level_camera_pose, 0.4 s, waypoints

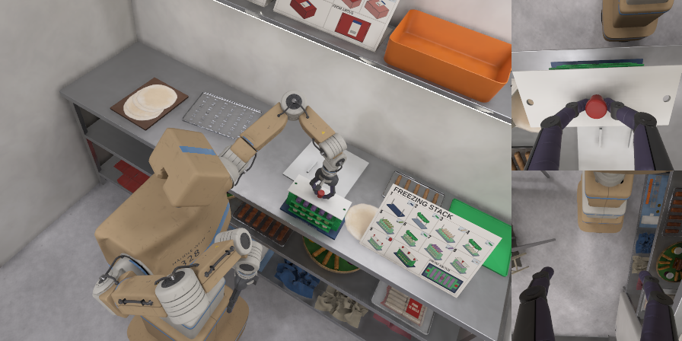R 66 1172 456, 0 100 0, 52 0 85, 126, tips 0 -74 146, 0 74 147. L 381 1253 899, 1 100 -1, -85 1 52, 17, tips 0 17 145, 0 -17 146. Base. Camera 1414, 7 78 62, 100 -9 0
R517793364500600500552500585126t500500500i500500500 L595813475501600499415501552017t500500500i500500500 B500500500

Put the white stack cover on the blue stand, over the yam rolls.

L595817475501600499415501552002t500489496i500517493
